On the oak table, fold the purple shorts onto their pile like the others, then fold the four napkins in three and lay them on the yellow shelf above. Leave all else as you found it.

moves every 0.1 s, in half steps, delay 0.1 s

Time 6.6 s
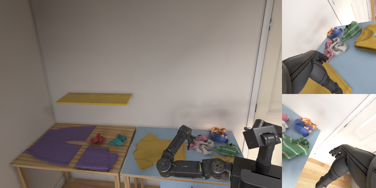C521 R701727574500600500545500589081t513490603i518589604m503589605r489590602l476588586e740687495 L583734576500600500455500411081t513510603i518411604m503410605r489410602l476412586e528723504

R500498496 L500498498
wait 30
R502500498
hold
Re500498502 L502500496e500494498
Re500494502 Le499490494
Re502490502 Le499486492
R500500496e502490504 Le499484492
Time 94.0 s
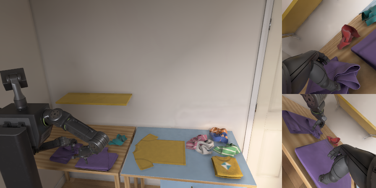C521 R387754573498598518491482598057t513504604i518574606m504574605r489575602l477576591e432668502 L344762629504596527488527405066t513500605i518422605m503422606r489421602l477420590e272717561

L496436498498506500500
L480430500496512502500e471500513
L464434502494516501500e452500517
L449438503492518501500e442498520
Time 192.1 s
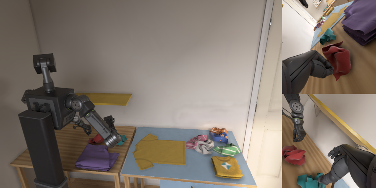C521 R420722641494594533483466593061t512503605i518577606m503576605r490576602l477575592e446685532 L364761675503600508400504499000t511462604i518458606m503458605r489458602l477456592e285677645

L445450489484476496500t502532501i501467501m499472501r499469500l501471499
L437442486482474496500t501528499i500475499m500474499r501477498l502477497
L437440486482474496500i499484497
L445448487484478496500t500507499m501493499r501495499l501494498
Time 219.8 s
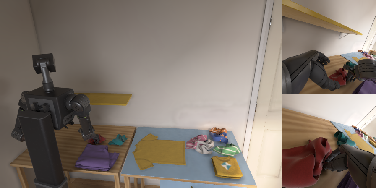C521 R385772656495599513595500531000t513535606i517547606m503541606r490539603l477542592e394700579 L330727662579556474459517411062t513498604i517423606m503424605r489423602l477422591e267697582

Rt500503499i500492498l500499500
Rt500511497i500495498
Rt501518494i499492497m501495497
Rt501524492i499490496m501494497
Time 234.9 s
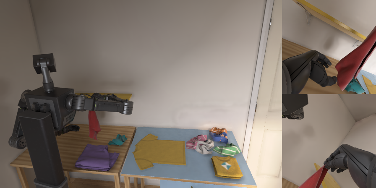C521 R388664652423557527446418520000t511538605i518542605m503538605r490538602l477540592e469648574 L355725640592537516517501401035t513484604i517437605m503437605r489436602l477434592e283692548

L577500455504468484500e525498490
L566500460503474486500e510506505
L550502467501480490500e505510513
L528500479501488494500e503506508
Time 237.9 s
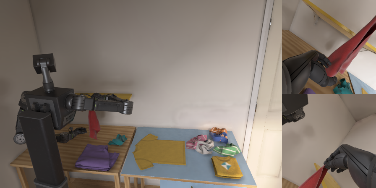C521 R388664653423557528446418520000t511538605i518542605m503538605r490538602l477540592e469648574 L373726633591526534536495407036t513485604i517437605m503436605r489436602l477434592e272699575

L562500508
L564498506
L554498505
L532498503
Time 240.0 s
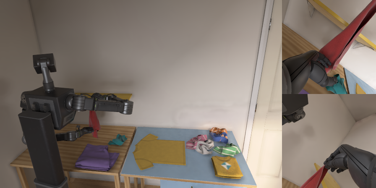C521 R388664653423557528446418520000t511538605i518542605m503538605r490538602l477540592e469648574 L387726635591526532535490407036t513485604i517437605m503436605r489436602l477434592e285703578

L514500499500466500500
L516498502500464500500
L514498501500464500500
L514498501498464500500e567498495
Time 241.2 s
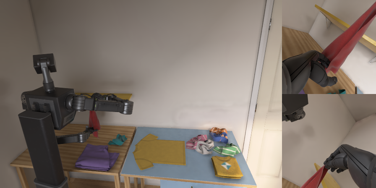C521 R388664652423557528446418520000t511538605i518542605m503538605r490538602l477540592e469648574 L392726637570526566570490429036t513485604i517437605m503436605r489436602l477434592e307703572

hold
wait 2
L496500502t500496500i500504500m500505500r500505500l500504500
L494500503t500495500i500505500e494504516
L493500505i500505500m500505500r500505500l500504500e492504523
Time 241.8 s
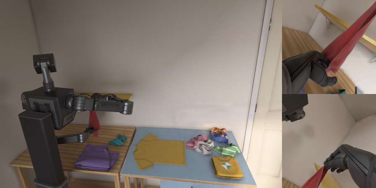C521 R388664652423557528446418520000t511538605i518542605m503538605r490538602l477540592e469648574 L392726637571526566570489429034t513484604i517438605m503437605r489437602l477435592e307703572

L491500505t500496500i500505500m500505500r500506500l500505500e491504525
L494500503i500505500m500505500r500506500l500505500e492504521
L494500503t500497500i500505500m500505500r500506500l500505500e492504519
L494498503t500497500i500505500m500505500r500506500l500505500e494502516
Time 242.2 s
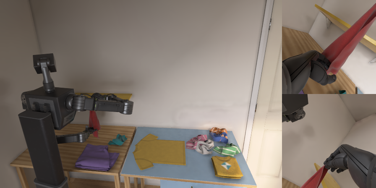C521 R388664653423557528446418520000t511538605i518542605m503538605r490538602l477540592e469648574 L391726638571526566570489429022t513479604i517444605m503444605r489445602l477441592e305704576

L494500503t500496500i500505500m500505500r500506500l500505500
L493500505t500496500i500505500m500505500r500506500l500506500
L493500505t500496500i500505500m500506500r500506500l500506500
L493500505t499496500i500505500m500506500r500506500l500506500
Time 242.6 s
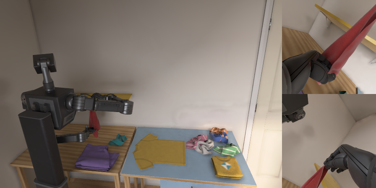C521 R388664652423557528446418520000t511538605i518542605m503538605r490538602l477540592e469648574 L391726639571526566570489429012t513475604i517451605m503451606r489452603l477448592e304704578

L493500505t499496500i500506500m500506500r500506499l500506500
Lt500496500i500506499m500506499r500506499l500506500
Lt500495500i500506498m500506499l501506500
Lt500495500i500505499m500504500
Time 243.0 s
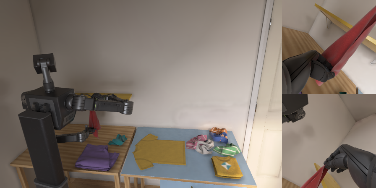C521 R388664652423557528446418520000t511538605i518542605m503538605r490538602l477540592e469648574 L390726640571526566570489429000t512470604i517457606m503458605r489460602l476456592e304704579

L496498498t500494500
Lt500493500
Lt500492499l500501500
Lt501492498i499503499m500503499
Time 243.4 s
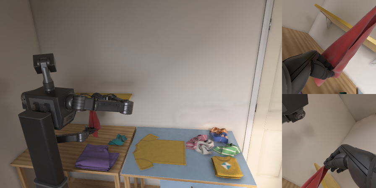C521 R388664652423557528446418520000t511538605i518542605m503538605r490538602l477540592e469648574 L390726640571526566570489429000t512469606i518458605m503461606r489462602l477459592e304704579

Lt502487495i499507498m501504498
Lt502481492i499510496m501506496
Lt502480492i499510496
hold
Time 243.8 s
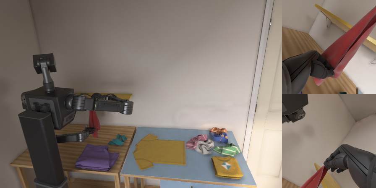C521 R388664652423557528446418520000t511538605i518542605m503538605r490538602l477540592e469648574 L390726640571526566570489429000t512468605i518459605m503461606r489462602l477460592e304704579

hold
hold
hold
hold
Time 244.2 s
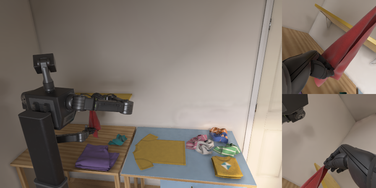C521 R388664652423557528446418520000t511538605i518542605m503538605r490538602l477540592e469648574 L390726640571526566570489429000t512467605i517459605m503462605r489462602l477460592e304704579

hold
hold
hold
hold
hold
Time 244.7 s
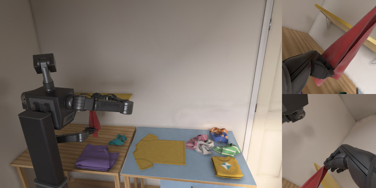C521 R388664652423557528446418520000t511538605i518542605m503538605r490538602l477540592e469648574 L390726640571526566570489429000t512467605i517459605m503462605r489462602l477460592e304704579

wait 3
L492498499500508500500
L484496498502516498500
L472492499502526498500
L464490500502534496500
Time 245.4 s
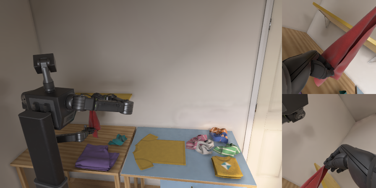C521 R389664652423557528446418520000t511538605i518542605m503538605r490538602l477540592e469648574 L389726640574525562566490425000t512467605i517459605m503462605r489462602l477460592e301704579

L459486504504538496500
L459486506504540496500
L459484508504540496500
L461484510504540496500
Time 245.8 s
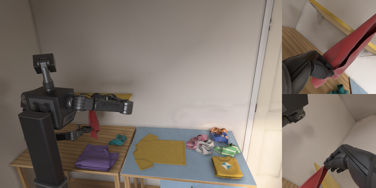C521 R388664652423557528446418520000t511538605i518542605m503538605r490538602l477540592e469648574 L382724640587523544547490412000t511467605i517459605m503461605r489462602l477460592e286703584

L460484514504542496500
L462482518502542496500
L462482522502542498500
L461480524502540498500
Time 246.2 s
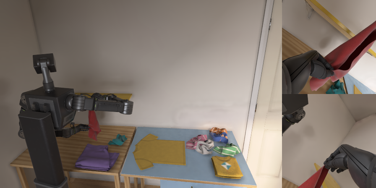C521 R388664652423557528446418520000t511538605i518542605m503538605r490538602l477540592e469648574 L376721642596521521523491403000t511467605i517459605m503461606r489462602l477460592e270699594

L459480524502540498500
L459480524500540498500
L459478526500542498500
L459476526502540496500
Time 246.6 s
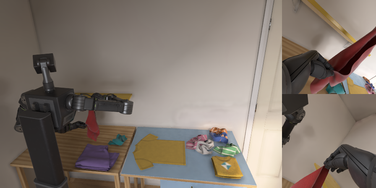C521 R388664653423557528446418520000t511538605i518542605m503538605r490538602l477540592e469648574 L371718646598520500502492400000t511467605i517459605m503461606r489462602l477460592e258690605

L468478521502536496500
L472486515500526500500
L481494508500516502500
hold
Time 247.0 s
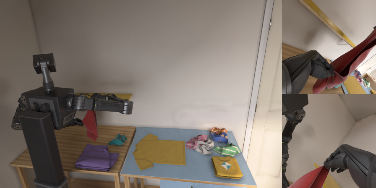C521 R388664653423557527446418520000t511538605i518542605m503538605r490538602l477540592e469648574 L365715649596519479480493402000t511467605i517459605m503461606r489462602l477460592e252686606

hold
hold
hold
hold
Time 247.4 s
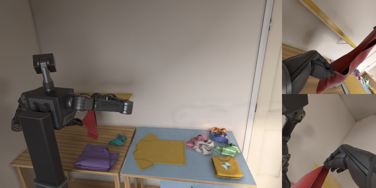C521 R388664653423557528446418520000t511538605i518542605m503538605r490538602l477540592e469648574 L363714650595519476477493403000t511467605i517459605m503461606r489462602l477460592e253687603

hold
hold
L500498496
hold
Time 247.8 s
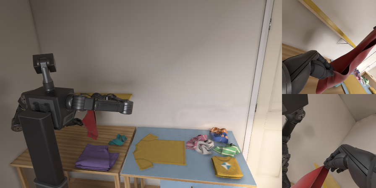C521 R388664653423557528446418520000t511538605i518542605m503538605r490538602l477540592e469648574 L363714650595519476477493403000t511467605i517459605m503461606r489462602l477460592e253687603

hold
hold
hold
hold
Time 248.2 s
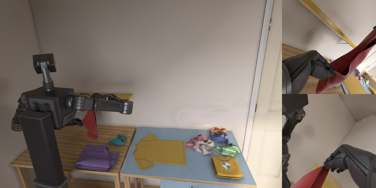C521 R388664653423557528446418520000t511538605i518542605m503538605r490538602l477540592e469648574 L363714649595519476477493403000t511467605i517459605m503461606r489462602l477460592e253687603

hold
hold
hold
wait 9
Le508510485
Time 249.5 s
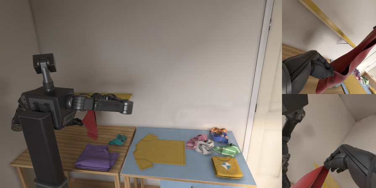C521 R388664653423557528446418520000t511538605i518542605m503538605r490538602l477540592e469648574 L363714649595519476477493403000t511467605i517459605m503461606r489462602l477460592e253687603

Le518524460
L500500496e533536433
Le549544414
Le563544408
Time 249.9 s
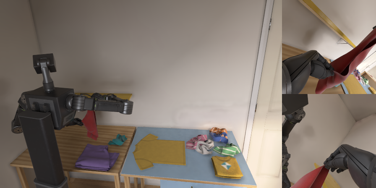C521 R388664653423557527446418520000t511538605i518542605m503538605r490538602l477540592e469648574 L364714649595519476477493403000t511467605i517459605m503461606r489462602l477460592e255690597

Le576542407
Le563530432
hold
hold
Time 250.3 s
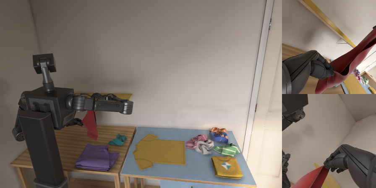C521 R388664652423557528446418520000t511538605i518542605m503538605r490538602l477540592e469648574 L364714649595519476477493403000t511467605i517459605m503461606r489462602l477460592e267697582

hold
hold
hold
L498498498
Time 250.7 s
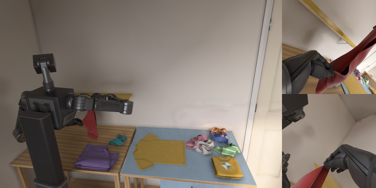C521 R388664653423557527446418520000t511538605i518542605m503538605r490538602l477540592e469648574 L364715649595519476477493403000t511467605i517459605m503461606r489462602l477460592e268698580

hold
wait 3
R504498500498506500500 L494492503504498502500
R510496501496512502500 L485484509510498505500
R520494504492520501500 L476472518515496508500
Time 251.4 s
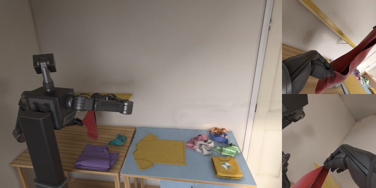C521 R388664653423557528447418520000t511538605i518542605m503538605r490538602l477540592e469648573 L363714650595520477477493403000t511467605i517459605m503461606r489462602l477460592e268698581

R526494505490526503500 L472464523521494510500
R530494505490530503500 L471458527523492512500
R531494507488532503500 L471454529525492513500
R533494507488530503500 L475450528525492513500
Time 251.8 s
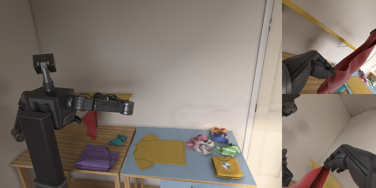C521 R392664654426558534451419530000t511538605i518542605m503538605r490538602l477540592e471647568 L360710653595527481480501402000t511467605i517459605m503461606r489462602l477460592e265697581

R533494507487530505500 L479450528525492513500
R533494507488532503500 L483448526525492513500
R531492507488532503500 L487448525525492513500
R531492509490532503500 L494446521525492513500
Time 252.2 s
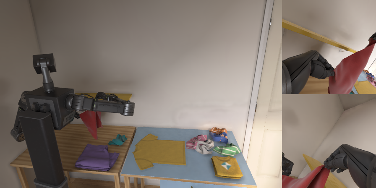C521 R399663656433560544461421547000t511539605i518543606m503538605r490538602l477540592e472646563 L355701659592538492485516403000t511467605i517459605m503461606r489462602l477460592e265697581

R531492509490532503500 L500444520525492515500
R531494509488532503500 L504442519525494515500
R533494509488532503500 L508440519525492513500
R533492509487532505500 L510440519525492513500
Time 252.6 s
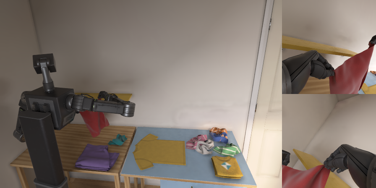C521 R404662658440562551471424558000t512539605i518543606m503538605r490538602l477540592e473645558 L354693663589545501487528405000t511466605i517459605m503461605r489462602l477460592e270699582

R531492511487530505500 L512436519525492513500
R531492511488530503500 L514434519525494513500
R533492511488532503500 L516432522525494513500
R533492511490532503500 L516432522525492513500
